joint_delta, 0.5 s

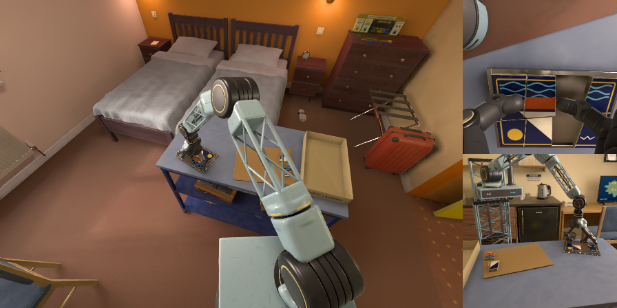R joints -21 64 16 81 -22 38 -7, 726 403 869, 0 3 -100, 62 79 2, 48, tips 0 -37 158, 30 125 157, 0 35 161, -30 126 156. Torso joints 655. Base. Camera 16 201 1800, 63 -2 -78, -3 -100 0

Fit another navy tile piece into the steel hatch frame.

R570461506577482467430501t500500500i500500500m500500500r500499500 B500500500
